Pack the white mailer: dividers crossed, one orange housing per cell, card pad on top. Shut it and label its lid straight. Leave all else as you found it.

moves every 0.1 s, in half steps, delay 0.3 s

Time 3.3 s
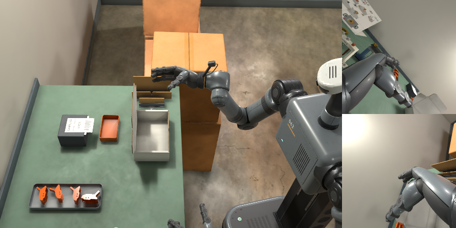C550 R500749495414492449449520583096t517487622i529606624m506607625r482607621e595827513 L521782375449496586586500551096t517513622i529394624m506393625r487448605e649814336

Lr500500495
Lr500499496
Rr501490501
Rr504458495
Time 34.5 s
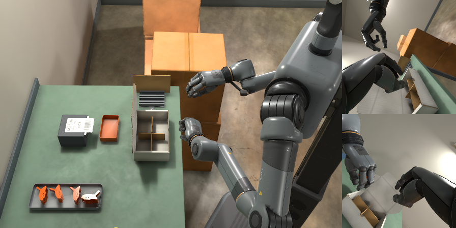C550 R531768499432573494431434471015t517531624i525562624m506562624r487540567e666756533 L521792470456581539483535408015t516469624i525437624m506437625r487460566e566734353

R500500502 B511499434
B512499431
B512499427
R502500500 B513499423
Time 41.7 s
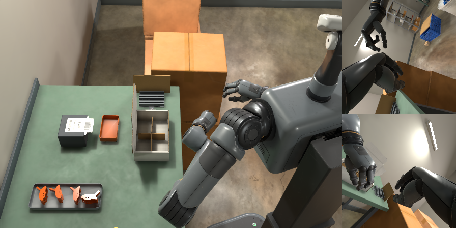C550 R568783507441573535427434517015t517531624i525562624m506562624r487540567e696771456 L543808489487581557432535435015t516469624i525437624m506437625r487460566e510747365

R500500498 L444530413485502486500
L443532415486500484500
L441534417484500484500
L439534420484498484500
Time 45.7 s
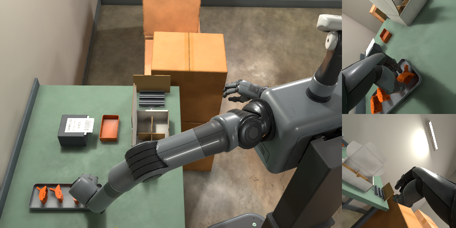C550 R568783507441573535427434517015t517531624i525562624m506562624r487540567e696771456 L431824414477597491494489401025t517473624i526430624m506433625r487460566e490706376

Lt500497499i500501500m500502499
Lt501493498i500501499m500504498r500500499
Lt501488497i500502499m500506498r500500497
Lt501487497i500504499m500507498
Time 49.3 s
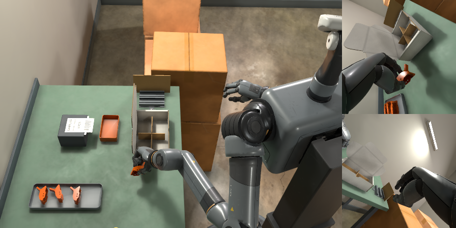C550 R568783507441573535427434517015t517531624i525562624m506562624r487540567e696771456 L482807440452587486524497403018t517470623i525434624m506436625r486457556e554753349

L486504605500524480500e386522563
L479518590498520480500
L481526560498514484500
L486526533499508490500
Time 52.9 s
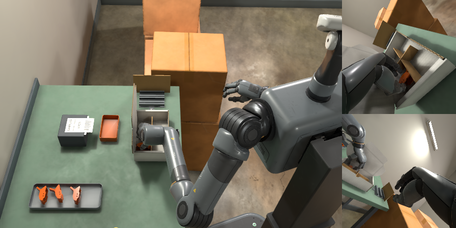C550 R568783507441573535427434517015t517531624i525562624m506562624r487540567e696771456 L480818474466594500495498400031t516477624i526430624m506429625r487460566e526762368

L517472476499468512500t501504500i500496500m500497500
L518478466499466512500
L519484454499466512500t500502500
L518490448499466512500
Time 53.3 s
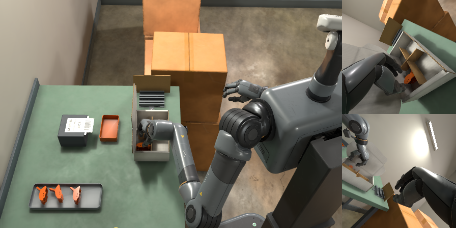C550 R568783507441573535427434517015t517531624i525562624m506562624r487540567e696771456 L483811471460592492514498401033t517478624i526428624m506428625r487460566e537767368

L517498440501466512500
L514504433501466512500
L509508426503466510500e558476470
L501512424503466508500e525464457
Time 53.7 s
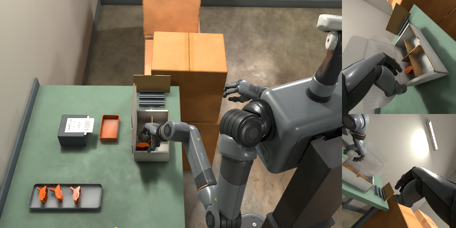C550 R568783507441573535427434517015t517531624i525562624m506562624r487540567e696771456 L487808461456588481540500408038t517481624i526426624m506426625r487460566e554768366

L487516422505466507500e515464461
L473516424508466503500e511474471
L458516429508466499500e508488487
L443514435508466497500e502502502
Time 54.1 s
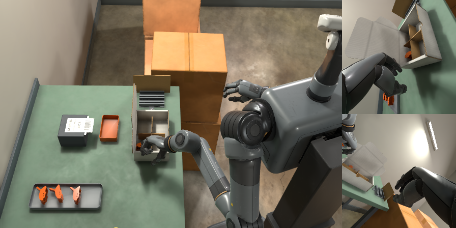C550 R568783507441573535427434517015t517531624i525562624m506562624r487540567e696771456 L488810444456586472562506422038t517481624i526426624m506426625r487460566e563762358

L426512445511466495500e486514513
L411510453511468493500
L402506460509470491500
L399504468509472489500
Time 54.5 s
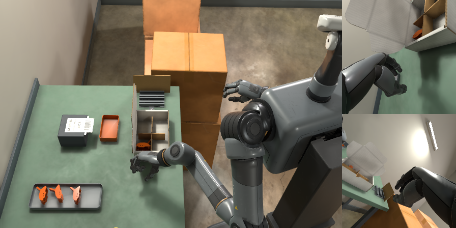C550 R568783507441573535427434517015t517531624i525562624m506562624r487540567e697771456 L477814429466588468580510441038t517481624i526426624m506426625r487460566e563761357

L396502476510474487500
L395500482508474487500e415516536
L395498488508476487500e409510540
L394498490508478487500e410506546
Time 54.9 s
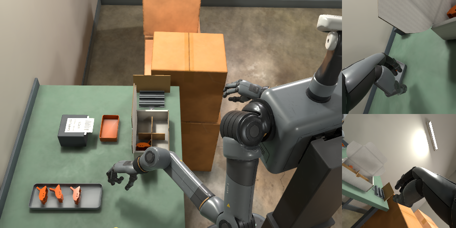C550 R568783507441573535427434517015t517531624i525562624m506562624r487540567e697771456 L456815421480593469592507461038t517481624i526426624m506426625r487460566e550767364

L394498490508478485500e409500554
L400498492508478487500e411492556
L420500495505482489500
L446502496503486492500
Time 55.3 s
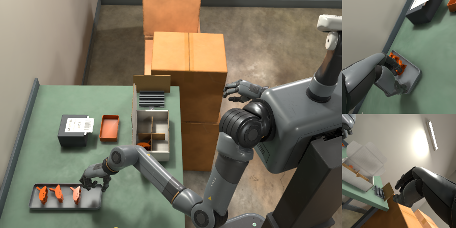C550 R568783507441573535427434517015t517531624i525562624m506562624r487540567e697771456 L434815418496596473598498478038t517481624i526426624m506426625r487460566e530768374

L472500499502492496500
L488498501
L498500500500500500500
hold
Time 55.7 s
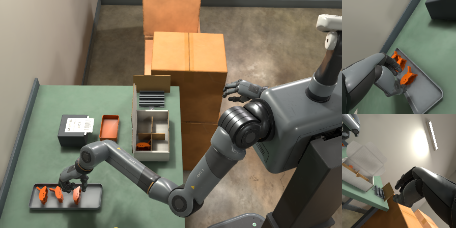C550 R568783507441573535427434517015t517531624i525562624m506562624r487540567e697771456 L419816417508597477599489491038t517481624i526426624m506426625r487460566e518766383

hold
hold
L502510498
L502520496
L503526494
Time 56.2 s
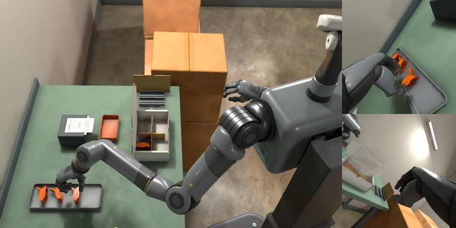C550 R568783507441573535427434517015t517531624i525562624m506562624r487540567e697771456 L418816417509597477599489491038t517481624i526426624m506426625r487460566e517766383

L502526496t500497500i500502500m500503500
L502526496t500494500i500504500m500505500
L502524496i500504500m500505500
Lt500495500i500504500m500505500
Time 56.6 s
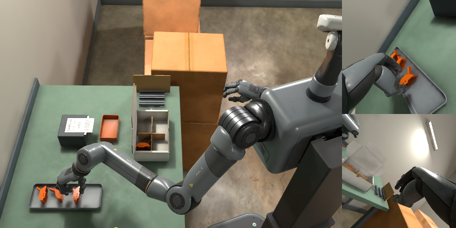C550 R568783507441573535427434517015t517531624i525562624m506562624r487540567e697771456 L418820417509597477599489491038t517481624i526426624m506426625r487460566e518767384

L500504500t500496500i500504500m500505500
L500500500t500496500i500504500m500505500
Lt500496500i500504500m500505500
Lt500496500i500504500m500505500
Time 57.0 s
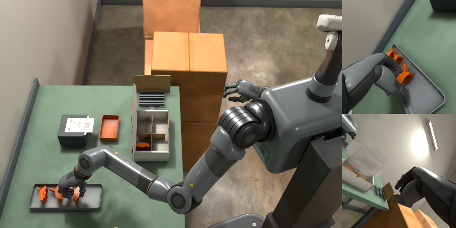C550 R568783507441573535427434517015t517531624i525562624m506562624r487540567e697771456 L419824416509597477599489491026t517474624i526431624m506432625r487460566e519767384

Lt500501500i500504500m500500499
Lt500496499i500501500m500502499
Lt500492497i500501499m500503498r500500498
Lt501487497i500503499m500505499r500500497
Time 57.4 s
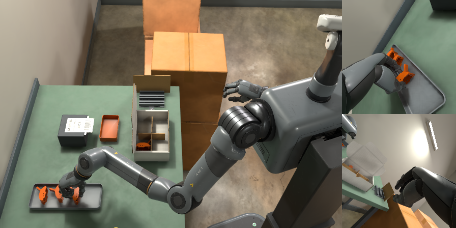C550 R568783507441573535427434517015t517531624i525562624m506562624r487540567e697771456 L419824416509597477599489491020t517472624i525434625m506436625r487460566e519767384

L500496500t501489497m500505498
L500476500t501491498i500505499m500506498r500500497
L500456500t500495499i500503499m500504499r500500497
L500452500t500501501i500501500m500501500
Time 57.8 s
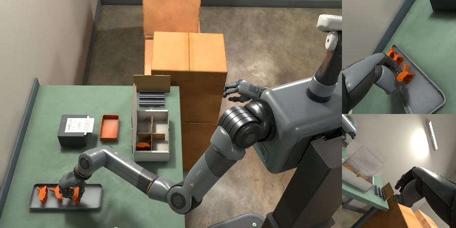C550 R568783507441573535427434517015t517531624i525562624m506562624r487540567e697771456 L419824416509597477599489491015t517468623i525435624m506437624r487460564e519767384

L500458500r500500497
L500472500t500499500i500501500m500501500
L500486500r500499497
L500496500t500497499m500502500
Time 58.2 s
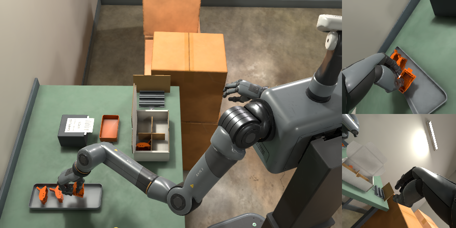C550 R568783507441573535427434517015t517531624i525562624m506562624r487540567e697771456 L419816416508597477599489491007t518463622i525438624m506441623r487460561e518766382

hold
Li500502500r500499499
hold
L506500501500500502500m500502499r500499499
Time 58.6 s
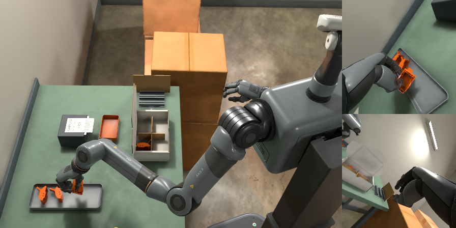C550 R568783507441573535427434517015t517531624i525562624m506562624r487540567e697771456 L419813416509597477599489491006t518462622i525438624m506441624r487459558e518766382

L528498505499504506500
L557498511499510512500r500499500
L585498514498514518500t500497499m500503499
L603498518497514522500t500496499i500502499e596512451
